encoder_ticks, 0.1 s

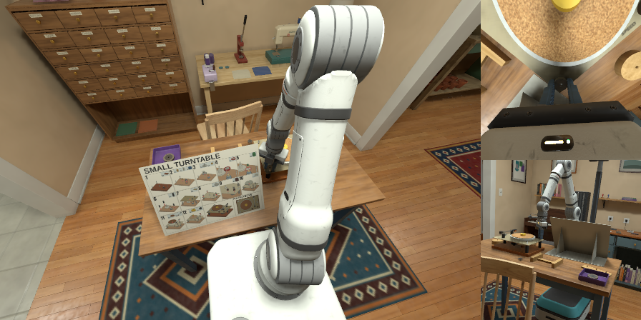R joints 12 23 131 0 26 26, 437 -80 904, 0 0 -100, -61 -79 0, 24. Torso joints 518. Base. Head -11 51. Camera -2 136 1546, 61 -11 -78, -18 -98 0
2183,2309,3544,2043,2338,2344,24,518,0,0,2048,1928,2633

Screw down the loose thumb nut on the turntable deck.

2185,2307,3547,2044,2331,2358,14,518,0,0,2048,1928,2634
